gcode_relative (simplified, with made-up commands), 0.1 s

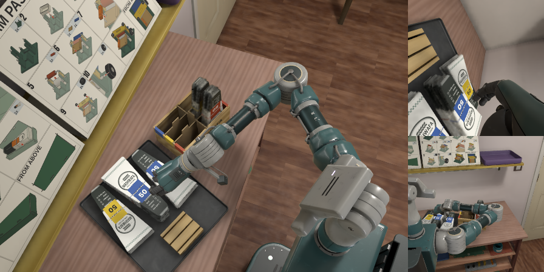R 533 -19 162, 54 -11 -84, 19 98 -1, 73, tips 15 2 125, 24 91 126, 6 91 126, -10 40 66, -21 39 60. Base. Camera 175 280 1317, 25 -38 -89, -87 -49 -4

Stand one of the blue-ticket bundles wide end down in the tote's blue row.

G91 G1 X0.9 Y16.4 Z-13.1 A0.0 B0.8 C-0.1 S73.3
